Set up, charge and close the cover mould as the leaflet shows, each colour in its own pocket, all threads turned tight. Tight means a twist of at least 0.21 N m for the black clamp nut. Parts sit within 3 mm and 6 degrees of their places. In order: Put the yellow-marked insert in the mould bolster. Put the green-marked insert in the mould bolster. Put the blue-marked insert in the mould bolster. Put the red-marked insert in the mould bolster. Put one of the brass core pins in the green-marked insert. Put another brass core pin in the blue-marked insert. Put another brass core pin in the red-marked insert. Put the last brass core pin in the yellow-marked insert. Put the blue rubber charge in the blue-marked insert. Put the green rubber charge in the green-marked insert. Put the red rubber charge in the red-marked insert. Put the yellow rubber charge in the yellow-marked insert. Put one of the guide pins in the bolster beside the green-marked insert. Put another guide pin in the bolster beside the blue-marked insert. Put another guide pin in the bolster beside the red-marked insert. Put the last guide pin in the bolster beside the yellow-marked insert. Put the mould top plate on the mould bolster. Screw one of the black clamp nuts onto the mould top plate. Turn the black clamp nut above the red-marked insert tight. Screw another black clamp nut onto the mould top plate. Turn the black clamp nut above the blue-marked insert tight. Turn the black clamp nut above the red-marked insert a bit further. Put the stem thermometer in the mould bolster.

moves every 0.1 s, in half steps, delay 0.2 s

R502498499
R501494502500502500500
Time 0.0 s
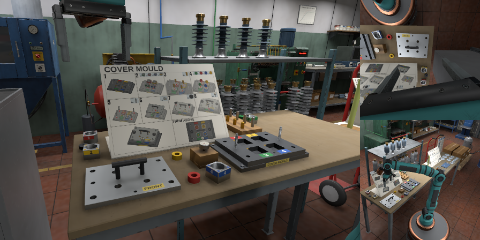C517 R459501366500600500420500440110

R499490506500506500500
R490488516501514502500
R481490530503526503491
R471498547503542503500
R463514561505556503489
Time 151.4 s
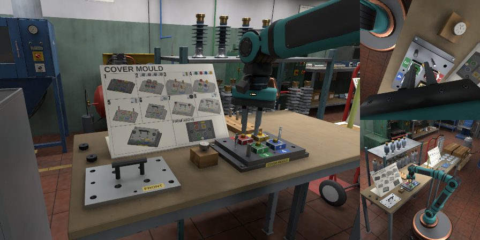C517 R553550402500600500408500539023

R532490627502466500500
R534494627502464500500
R534496627502466500500
R533498629502464499500
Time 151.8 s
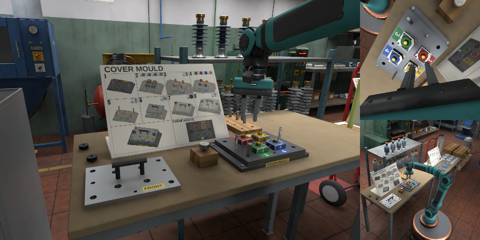C517 R558548424500600500402500519026

R532500629502464499500
R532502629502464499500
R532504627500466500500
R531508622500468500500
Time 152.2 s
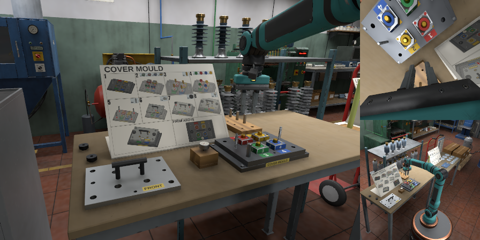C517 R564548447500600500400500497026

R529516612500470500500
R524522592502474500500
R517528568502480499500
R509526541502488499500
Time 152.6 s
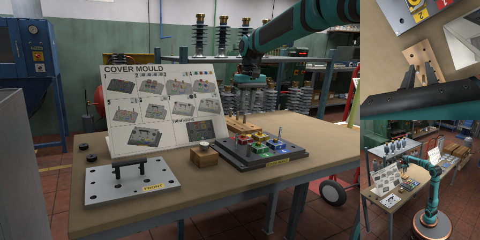C517 R569551468500600499402499479026

R504520519
R503512507502498500500
hold
hold
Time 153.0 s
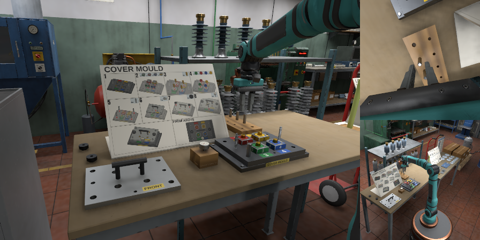C517 R570555473500600500404500473026

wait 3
R499502498
R499510498
R499522498
R500530498
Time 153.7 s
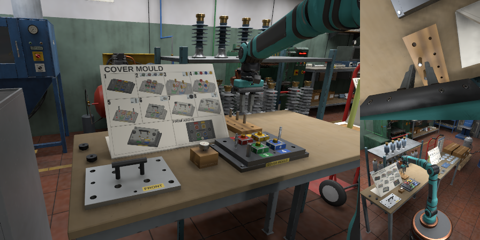C517 R570556474500600500404500473026

R500528498
R500522498
hold
hold
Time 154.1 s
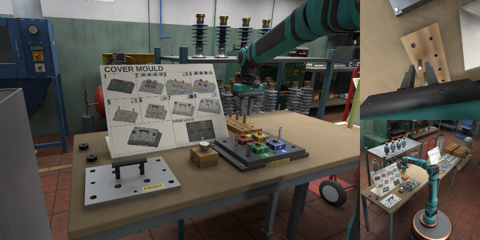C517 R570561474500600500404500473026

R499498496
R499498496500500500474
hold
hold
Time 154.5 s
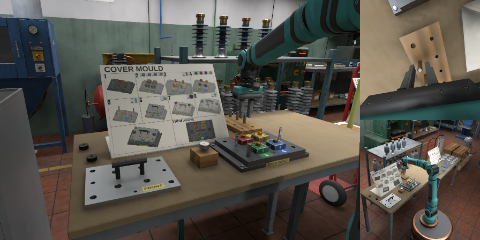C517 R570562474500600500404500473025

hold
R500494498
R500476498
R502458499
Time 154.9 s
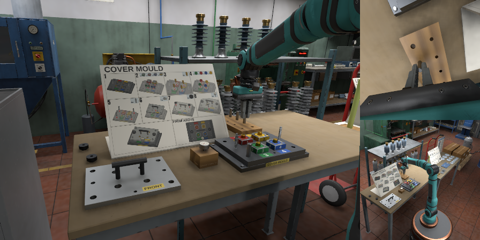C517 R570562474500600500404500473011

R510452494500496500500
R522460487500494500500
R539466474500488500500
R555466457500482500500
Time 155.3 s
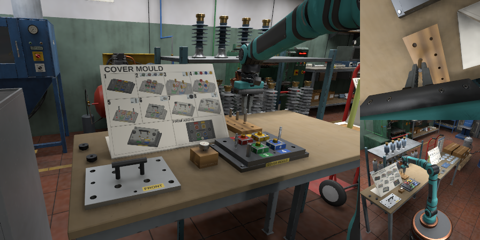C517 R572556473500600500404500471011

R568466436500476500500
R574472419500472500500
R570478403500470498500
R562484393500470498500
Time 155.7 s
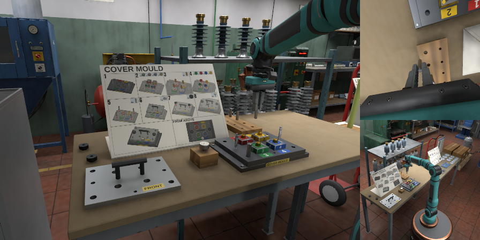C517 R583550464499600500409499459011

R550488384500470498500
R540490380500470500500
R531494376498470500500
R523496376498470500500
